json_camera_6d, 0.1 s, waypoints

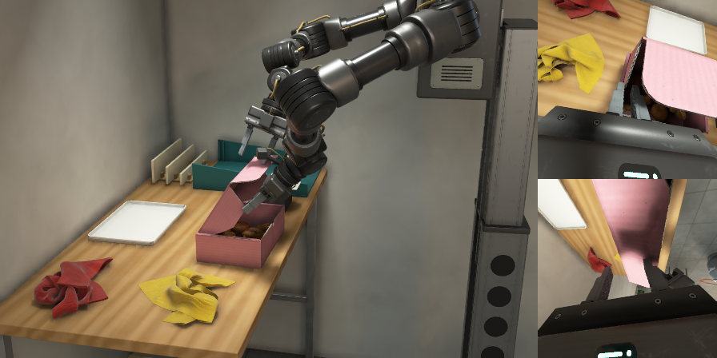R -41 -62 1921, -39 92 -5, 92 39 -9, 54. L -50 71 1836, -70 61 37, 20 -32 92, 13. Base. Camera 828, 0 -95 -33
{"right": {"position": [-0.041, -0.062, 1.921], "rotation": [0.061, 0.077, 0.995, 0.917, 0.389, -0.086], "gripper": 0.054}, "left": {"position": [-0.050, 0.071, 1.836], "rotation": [-0.687, -0.720, -0.100, 0.205, -0.323, 0.924], "gripper": 0.013}, "base": [0.000, 0.000, 0.000]}

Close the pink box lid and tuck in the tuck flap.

{"right": {"position": [-0.040, -0.059, 1.921], "rotation": [0.064, 0.076, 0.995, 0.914, 0.397, -0.089], "gripper": 0.054}, "left": {"position": [-0.049, 0.086, 1.800], "rotation": [-0.694, -0.712, -0.101, 0.203, -0.329, 0.922], "gripper": 0.016}, "base": [0.000, 0.000, 0.000]}
